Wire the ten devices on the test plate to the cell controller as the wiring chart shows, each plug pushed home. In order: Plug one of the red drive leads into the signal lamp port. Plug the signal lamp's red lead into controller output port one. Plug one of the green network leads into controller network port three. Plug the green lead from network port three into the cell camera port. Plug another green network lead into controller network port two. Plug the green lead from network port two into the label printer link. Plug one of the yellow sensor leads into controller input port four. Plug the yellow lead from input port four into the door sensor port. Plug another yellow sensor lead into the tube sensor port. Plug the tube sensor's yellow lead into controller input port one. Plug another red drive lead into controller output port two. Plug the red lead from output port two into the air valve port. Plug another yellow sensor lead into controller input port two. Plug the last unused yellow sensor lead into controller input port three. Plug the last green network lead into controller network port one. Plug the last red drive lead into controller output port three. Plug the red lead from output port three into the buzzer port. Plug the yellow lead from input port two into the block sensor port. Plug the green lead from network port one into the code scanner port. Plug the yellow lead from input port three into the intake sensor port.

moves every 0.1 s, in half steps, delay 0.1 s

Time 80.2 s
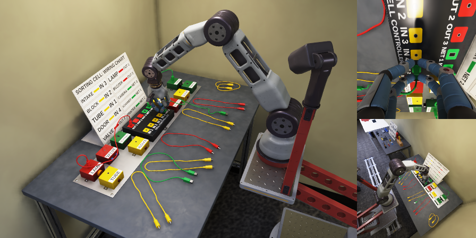C536 R474711562510598519409500542004t518490647i518510647m482510646r482489646e537595518

R502524500m500501502r500502501
hold
Rr500502502
Rm500502503
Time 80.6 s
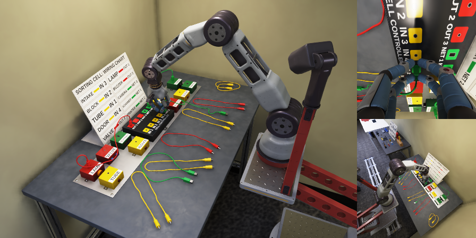C536 R474711562510597520410500543004t518490647i518510647m482510645r482489646e537595517

hold
R502522500r500503502
R502512500
R502502502t500502500i500498500m500502502r500501501
R502502502t500505500i500495500m500501500r500499500
Rt500499500i500501500r500499499
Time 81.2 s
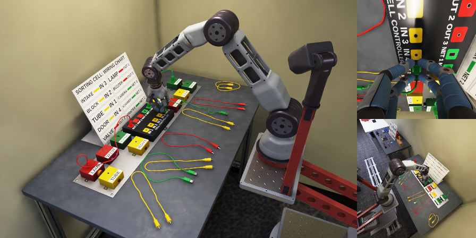C536 R474710562510598520410501543004t518490647i518510647m482510647r482490648e537595517

Rt500494500i500506500m500505499r500495499
Rt500489500i500511500m500510500r500491500
Rt500491500i500510500m500512500r500488500
Rt500494500m500507500r500493500
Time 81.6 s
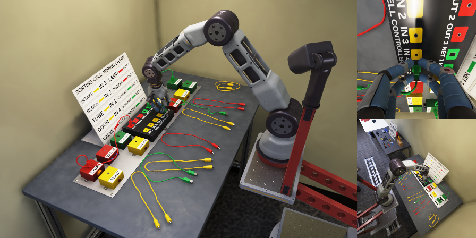C536 R474711562510598519409501542011t518486647i518513647m482514646r482486646e537595518

Rm500502500r500498500
Rm500499500
hold
hold
R500490500
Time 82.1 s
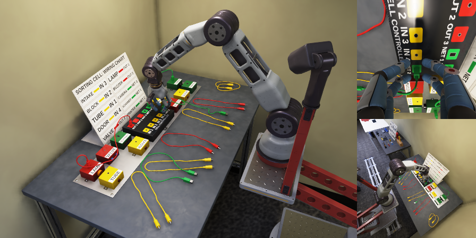C536 R474711562510598518409501542023t518480647i518519647m482520646r482480647e537595518

R500478500
R500458500
R502444500
R510436503496496498500
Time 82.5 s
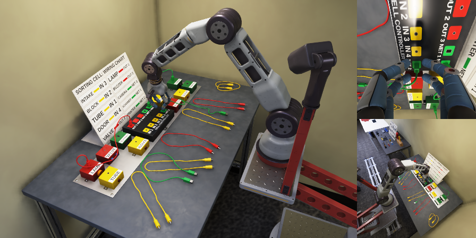C536 R474704562510598518409501543023t518480647i518520647m482520646r482480647e539593517

R520438503490490495500
R538452504480482493500
R556468508473476490500t500502500i500498500m500499500r500502500
R568482508467470488500t500503499i500496499m500497499r500503499
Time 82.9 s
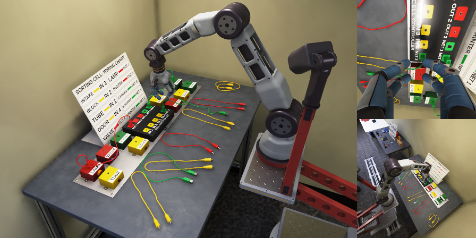C536 R480692562512599509406508532023t518480647i518520647m482520646r482480647e546588516

R576490509465466486500t500507498i500489497m500490497r500510497
R577494511463464486500t500501500i500499500m500500501r500501500
R577494511463464486500m500501501
R575496511463466486500
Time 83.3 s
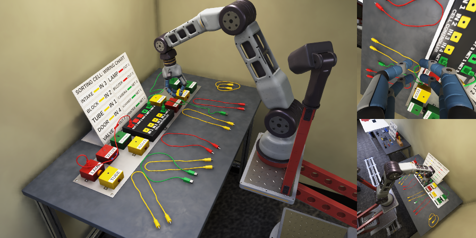C536 R497690564522597487403522503013t518485646i518514646m482515646r482485645e552587522

R573500511463466484500
R571510513463464484500
R569518513463464486500i500501500
R567524512465466486500
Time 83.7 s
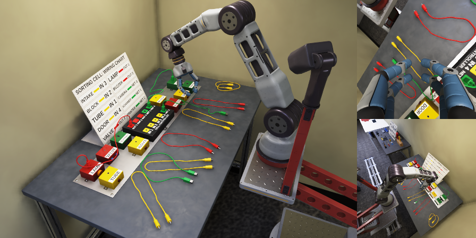C536 R514690566537588469409529470018t518483647i518517647m482518646r482483646e552590529

R565528510465464484500
R565532512463464484500
R565534512463464486500
R565532512463464486500
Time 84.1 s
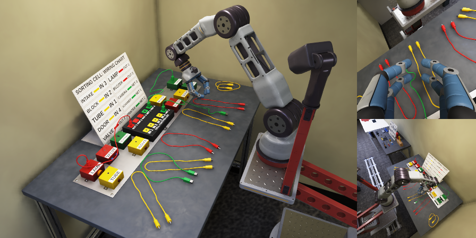C536 R529696568556572459424525440018t518483647i518518647m482518646r482483646e549596538

R563532510463464486500
R563534512465464486500
R561534512465466486500
R553540510469470486500
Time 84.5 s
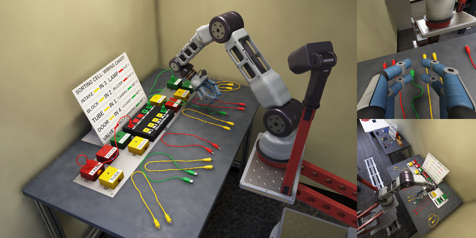C536 R544703570573554459445511417018t518483647i518518647m482518646r482483646e546604545

R544544507477474488500
R528544504484482493500
R514542501492492497500
R504534500498496500500
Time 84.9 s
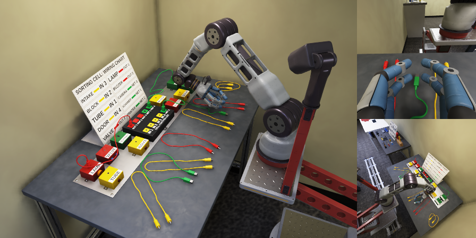C536 R552712572583542464460500408018t518483647i518518647m482518646r482483646e542612550

R502520500
R500508500500500500500
hold
hold
